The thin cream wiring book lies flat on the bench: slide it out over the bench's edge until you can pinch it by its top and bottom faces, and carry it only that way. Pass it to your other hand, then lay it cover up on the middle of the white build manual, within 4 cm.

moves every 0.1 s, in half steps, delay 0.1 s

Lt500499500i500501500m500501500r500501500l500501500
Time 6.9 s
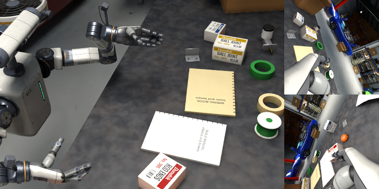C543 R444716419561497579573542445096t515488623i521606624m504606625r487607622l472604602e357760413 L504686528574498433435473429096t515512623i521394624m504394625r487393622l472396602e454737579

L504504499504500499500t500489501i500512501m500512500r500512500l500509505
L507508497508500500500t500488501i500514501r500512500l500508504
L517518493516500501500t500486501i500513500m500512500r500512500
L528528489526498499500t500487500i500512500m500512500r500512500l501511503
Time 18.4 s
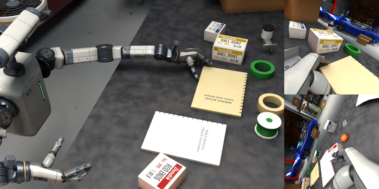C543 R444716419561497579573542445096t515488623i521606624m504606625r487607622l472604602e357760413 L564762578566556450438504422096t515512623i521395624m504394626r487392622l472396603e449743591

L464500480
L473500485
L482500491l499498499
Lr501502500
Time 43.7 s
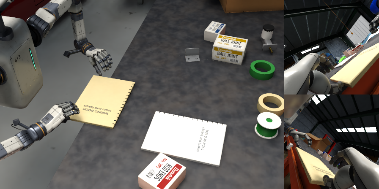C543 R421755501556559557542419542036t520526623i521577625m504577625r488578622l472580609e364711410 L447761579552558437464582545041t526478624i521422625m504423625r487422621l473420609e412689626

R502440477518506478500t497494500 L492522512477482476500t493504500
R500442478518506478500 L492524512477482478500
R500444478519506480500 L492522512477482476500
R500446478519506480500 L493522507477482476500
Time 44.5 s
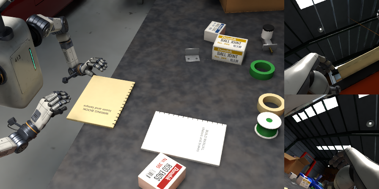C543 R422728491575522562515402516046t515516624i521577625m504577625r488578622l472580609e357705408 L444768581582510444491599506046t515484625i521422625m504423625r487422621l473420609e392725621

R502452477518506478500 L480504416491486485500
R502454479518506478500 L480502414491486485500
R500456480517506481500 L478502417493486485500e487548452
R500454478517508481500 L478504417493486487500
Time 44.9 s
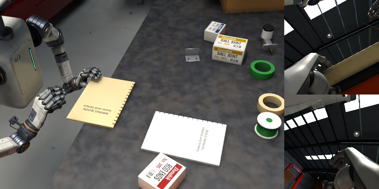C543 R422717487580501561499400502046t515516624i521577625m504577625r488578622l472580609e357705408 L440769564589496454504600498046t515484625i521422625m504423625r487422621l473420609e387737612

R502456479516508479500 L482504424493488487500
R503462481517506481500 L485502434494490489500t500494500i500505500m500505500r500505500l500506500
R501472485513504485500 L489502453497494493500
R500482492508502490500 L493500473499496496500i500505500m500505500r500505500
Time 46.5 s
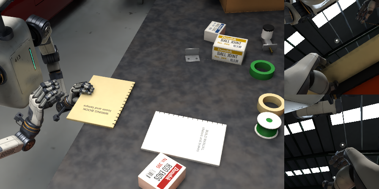C543 R422704481581476554480403487046t515516624i521577625m504577625r488578622l472580609e359706409 L435769544592483465516599494017t515469624i521437625m504437625r487437622l473435609e383748597

Lt500496500i500505500m500504500r500500499l500504500
Lt500496500i500499500m500499500r500499499l500499500
Lt500498500i500499500m500499500
Lt501486495i500509497m500504498r500501500l500501500
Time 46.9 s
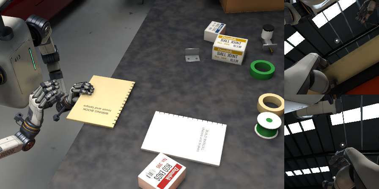C543 R422704481581476554480403487046t515516624i521577625m504577625r488578622l472580609e359706409 L435768544592483465516599494011t515465625i521440626m504439625r487438621l473437609e383748597

Lt503473487i499519493m500510496r501503499
Lt505463479i499524489m500513494r501506498
L500500500t505465480l500503499
L502492500498502498500i500523490m501512495l501504499
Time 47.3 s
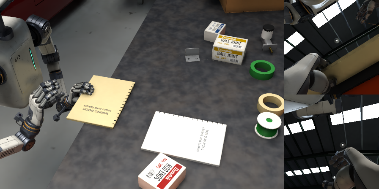C543 R422704481581476554480403487046t515516624i521577625m504577625r488578622l472580609e359706409 L435769544592483465516599494006t515461623i518440625m503440625r488439621l472437609e383748597

L504480501497504496500
L506460499497506493500l501502500
L510442498494508491500
L516426497494514489500
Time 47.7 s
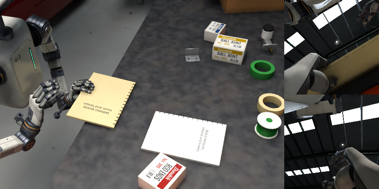C543 R422704481581476554480403487046t515516624i521577625m504577625r488578622l472580609e359706409 L436763544591480462518598492006t517462623i525442625m504441625r488440621l474437609e384747600

L521416494496518489500
L528412489496524489500e544464540
L534412483496530489500
L537420481498534488500
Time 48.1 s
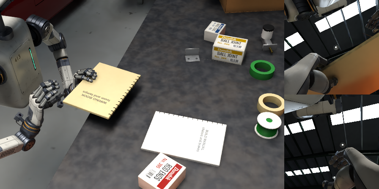C543 R422704481581476554480403487046t515516624i521577625m504577625r488578622l472580609e359706409 L441745541582474449523596487006t517462623i525441625m504441625r488440621l474438609e390739609

L539428478500534490500
L541432478500536492500l499503499
L541434478500536492500
L540434476500534492500
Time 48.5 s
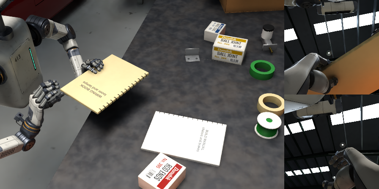C543 R422704481581476554480403487046t515516624i521577625m504577625r488578622l472580609e360706409 L449729536564470429524595481006t517462623i525441626m504441625r488440621l473438609e401732615

L540436476500534492500
L542438476501534494500t502464481i495523489l501503500
L543438478501534494500
L539442478501532494500
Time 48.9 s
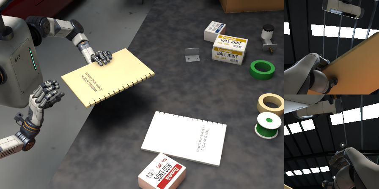C543 R422704481581476554480403487046t515516624i521577625m504577625r488578622l472580609e360706409 L458716530542470414523595477006t516462623i521441625m504441625r488441621l473439609e411727615

L531450482499526496500
L522464488500518498500
L513478493498512498500
L507490497
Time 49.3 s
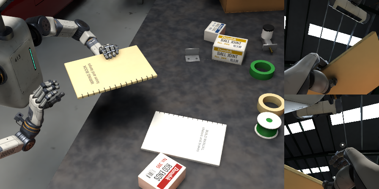C543 R422704481581476554480403487046t515516624i521577625m504577625r488578622l472580609e360706409 L463706526525470408521594475006t515462623i517441625m504442625r488441620l474440609e419725612

L502496498
hold
Lt504465481r500502500l499501499
R502500500
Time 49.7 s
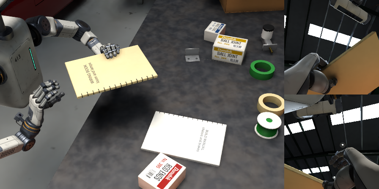C543 R422704481581476554480403487046t515516624i521577625m504577625r488578622l472580609e360706409 L463706526523470408521594474006t515462623i517441625m504442625r488441620l474440609e420725611

R511502502
R524506508500498498500
R540510517498496498500e546518506 L500498500496500499500
R553510524498494498500
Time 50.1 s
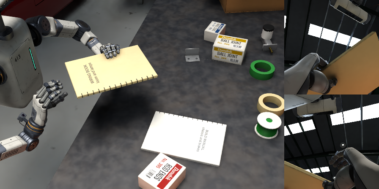C543 R426705482580476555479403487046t515516624i521577625m504577625r488578622l472580609e362708409 L463706526524469408521594474006t515462623i517441625m504442625r488442621l472440609e420725612

R557506532
R556502538
R550500539
R543500535t500505500i500496500m500495500r500495500l500494500
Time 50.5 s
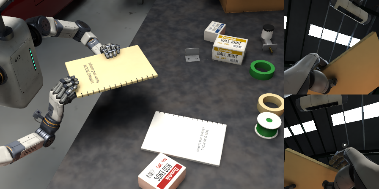C543 R439706489578475557479403487046t515516624i521577625m504577625r488578622l472580609e375713412 L463706526523469408521594473006t515462623i517441625m504442625r488442621l472440609e420726611

R531500525
R519500513i500496500m500495500r500495500
R507500505t500503500m500499500
Rt500513498i500493499m500497499
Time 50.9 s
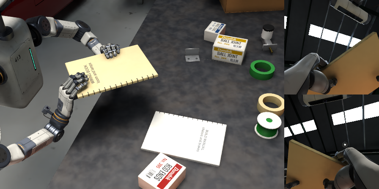C543 R445706494579475557479403487037t516521624i521573625m504572625r488573622l472574609e382717415 L464706526523469408521594473006t515462623i517441625m504442625r488442621l472440609e420726611

Rt501523494i500488497m500494498
Rt501521494i500489497m500493498r500494500l500495500
Rt503525490i499486496m500491498r500492500l500493500 Lt503465482i502524489r500503499l499501500
Rt503526488i499487496m500491498l501497500
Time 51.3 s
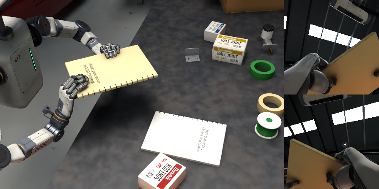C543 R445706494579476557479403487011t516537621i521561622m504566623r488569622l472572609e383717415 L463706526524469408521594473006t515462623i517441625m504442625r488442621l472440609e420726611

Rl501498500
Rt504527486i500485495m500494499r500496500l501498500 Li498523490l500502500
Rt504528486i500484495m500493499r500496500l500498500
Rt504529485i500483494m500492498r500496500 Lt502466482i499524489l501502500
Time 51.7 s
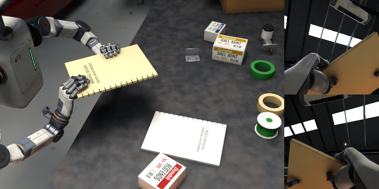C543 R445706494579477557480403488007t516539621i521560623m504561623r488563622l473570609e382717415 L463706526524469408521594473006t515462623i517441625m504442625r487442621l471440609e420726611

Rt504530484i499482493m501492497r500496500 Li504525488l502502500
Rm501492497r500494498l500498500
Rt504531484r501493497 L498500498500500500500t500481493i499513495m500505498r500501500l500501500
Ri500482493 Lt499500500i497501500m499500500r500499500l499500500
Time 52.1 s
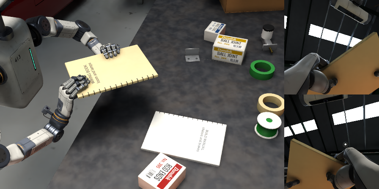C543 R445706494579476557479403488006t516539621i520559624m504560624r487560622l472569609e382717415 L464706526524469408521594473006t516462623i521441625m504442625r487442621l473441609e420726611

Rr501495498 Lt499502500i498498500m500498500r500497500l499498500
Lt499503500i498496500m500495500r500495500l499495500
Ri499480492r500497499 Lt499509499i499490499m500489500r500490500l501492500
Lt500516499i501484499m500486500r500487501l500487500
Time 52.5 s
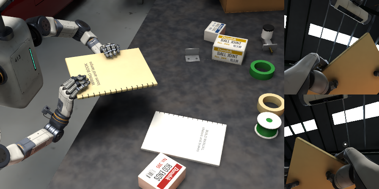C543 R445706493579476557480403488006t518539621i521561625m504559624r488557621l473568609e382717415 L463706526524469408520594474016t515468624i517436626m504438625r487438621l472437609e420725612

Lt500517499r500489501l500489500
Lt501510500i503495500l500491500
Ri500479491r500499500l499499500 Lt500501501i502502501
Lt500497501i502503500
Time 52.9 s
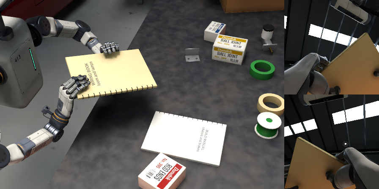C543 R445706494579477557481403488006t518539622i520561625m504559624r488557621l472568609e382717415 L463706526524469408521594473045t515484623i519423625m504426625r487426622l472424609e420726611

L500502510i501502500
Rt501531483l500498500 L497502529
R506498501502502498500 L494502552
R516500499502506500500 L488502576503496504500
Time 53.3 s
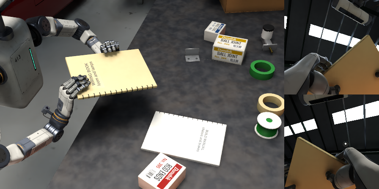C543 R445706494579477557481403488006t518539622i519561625m504559624r488557621l472566609e382717415 L463706530524469408521594473041t515481624i521426625m504426625r487426622l472423609e419724613

R534506496500512502500 L485500590506490509500
R556510493499518504500 L481496595509484517500
R576516492498524509500 L481494585512480520500
R592520489496530511500t500531483i501478490m500493496l501499500e539514525 L484494574514480518500
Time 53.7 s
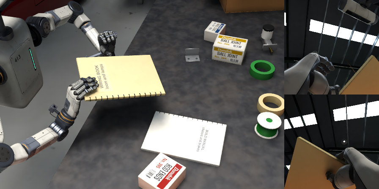C543 R455708492586482548484402491006t518539622i519561625m504559624r488557621l472566609e385718417 L460706550535477409514597481041t515481624i521426625m504426625r487426622l472423609e412708624

R597524488496532513500 L486496558511484514500
R599526487496532513500t499530483i498479490 L491496538506490511500
R599528485496532511500t497532483i491483492m500494497r500499500 L495498519501494506500
R599530483496530511500 L499500506
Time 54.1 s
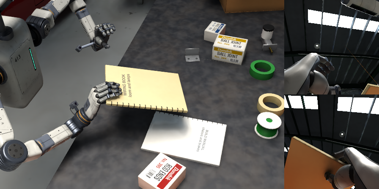C543 R477715489596494528494400497007t520537622i528559624m504558623r488557622l472566609e393722423 L458706561546487412506599489041t515481624i521426625m504426625r487426622l472423609e411685627

R599534483496530511500t498533482i494481491l501500500e548516548 L498500502500500500500
R599536483496530511500i499479490r500501501e549514554
R591532485496528509500e545512557
R579530485498524509500
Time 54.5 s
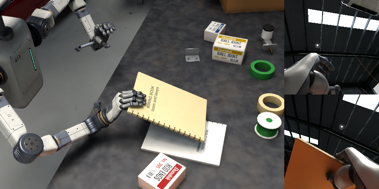C543 R499723484600505506505400501007t517537622i525559624m504558623r488558622l473566609e403726433 L458706561546488412506599489041t515481624i521426625m504426625r487426622l472423609e411684626

R561522488497518505500t500532483i493481491r500498499
R541514490498512502500
R521504494498508500500
R506498499
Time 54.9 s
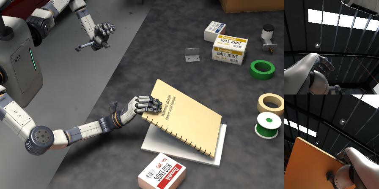C543 R510729481599510494511401501007t516538622i521560624m503558623r487557622l473567609e409727443 L458706561546488412506599489041t515481624i521426625m504426625r487426622l472423609e411684626

R500496500499500496500t502533482i499479490l501500500
hold
hold
R504506501500500500500m501493497l499500500
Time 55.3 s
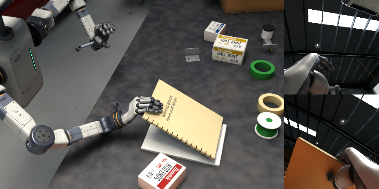C543 R511729481599511493511401502007t514538622i517560624m503559623r487557622l473567609e410727443 L458706561546487412506599489041t515481624i521426625m504426625r487426622l472423609e411684626

R510516500500500502500
R515528501499498506500
R513536502500498510500
R499540504501500518500
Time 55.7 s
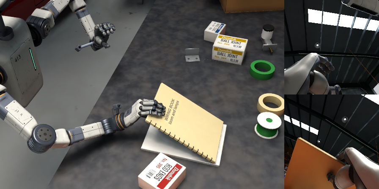C543 R514734481599516494516401502007t513538622i517560624m504559624r487558622l472567609e411728445 L458706561546487412506599489041t515481624i521426625m504426625r487426622l472423609e411684626

R485542507504500524500t503525489i502483493m501494498
R479542506505498526500t501509497i501495498m500498499r500499500
R480542504503498524500t501499500i500502501m500502501r500501500l500501500
R485538505500500522500t501499499i499505501m500504500r500504500l500504500e491500487
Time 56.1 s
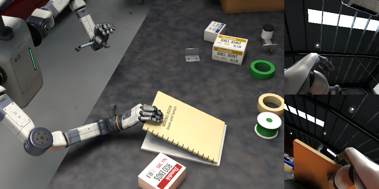C543 R511743482594533496533405499008t513535623i518558623m504558623r487557622l472567609e408730443 L458706561546487412506599489041t515481624i521426625m504426625r487426622l472423609e411684626

R489534504500500522500t500497499i499507501m500506501r500506500l500506500
R491532504502500520500t501489500i501511501m500511501r500513500l500508500 L500498500
R492532501501500518500t502489501r500512500l500504500
R494530501499500516500t503491501m500507501
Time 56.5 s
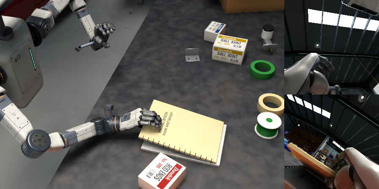C543 R508752483588547496547412498029t513524623i518568625m504568625r487567622l472574609e406730442 L458706561546487412506599489041t515481624i521426625m504426625r487426622l472423609e411684626

R496528503499500515500t502494501i503502501
R498520502500500512500
R498512500501500508500l501500500
Rt500501501
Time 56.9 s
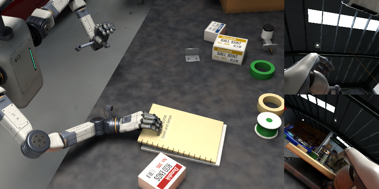C543 R507757483584555496555416498040t516518624i521572626m504572625r487573622l472575609e406731442 L458706561546487412506599489041t515481624i521426625m504426625r487426622l472423609e411684626

Rt500500501
Rt500500501
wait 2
R494500501501500504500
R486500503499500506500t499499500
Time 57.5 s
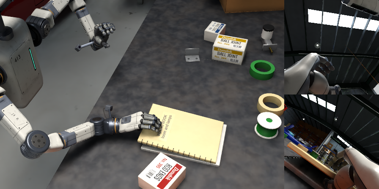C543 R507758483583556496556417498036t516521625i521572626m504572625r487573622l473575609e405731441 L458706561546487412506599489041t515481624i521426625m504426625r487426622l472423609e411684626

R478498504499500506500
R472498505501500508500
R472498505502500510500
R474500505500500510500
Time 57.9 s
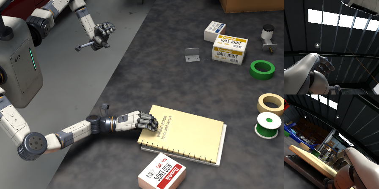C543 R502758484580560496560420498036t515521625i521572626m504572625r487573622l473575609e403731439 L458706561546487412506599489041t515481624i521426625m504426625r487426622l472423609e411684626

R476504504500500510500e496492489
R476504504500500508500t500502499e496492489
R469500506499500506500e491498487
R459496508t500503499e483502485
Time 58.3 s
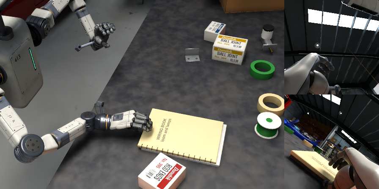C543 R497759485576565497565424498039t515519625i521572626m504572625r487573622l473575609e402730436 L458706561546487412506599489041t515481624i521426625m504426625r487426622l472423609e411684626

R453472509500500490500t500501500e479504484
R454448507500500478500
R460440505499500474500
R470442504499500474500
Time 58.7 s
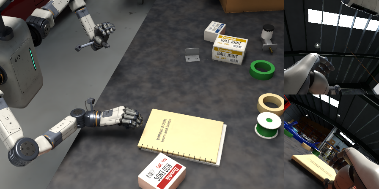C543 R487753487580560496560420498036t515521624i521572626m504572625r487573622l473575609e397730432 L458706561546487412506599489041t515481624i521426625m504426625r487426622l472423609e411684626

R480458504500500480500
R488474502500500488500
R496488501
R498496500
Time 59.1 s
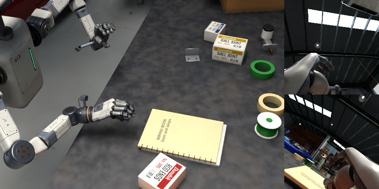C543 R483743487588547496547412498036t515521624i521572626m504572625r487573622l473575609e394731431 L458706561546487412506599489041t515481624i521426625m504426625r487426622l472423609e411684626

hold
hold
hold
hold
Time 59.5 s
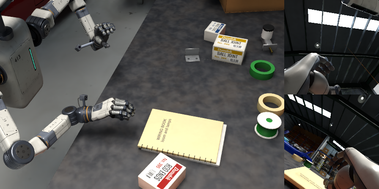C543 R482742487588547496547412498036t515521624i521572626m504572625r487573622l473575609e394731431 L458706561546487412506599489041t515481624i521426625m504426625r487426622l472423609e411684626

hold
hold
hold
hold
